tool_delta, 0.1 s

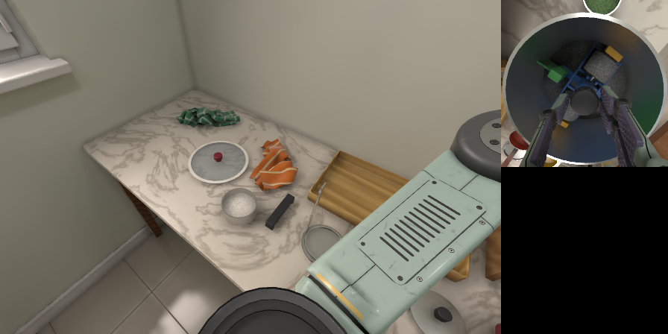R 533 357 -83, 1 100 0, -4 0 -100, 49. Base. Camera 1349, 0 73 69, 100 0 0

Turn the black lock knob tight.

R500500501499500561460 B500500500
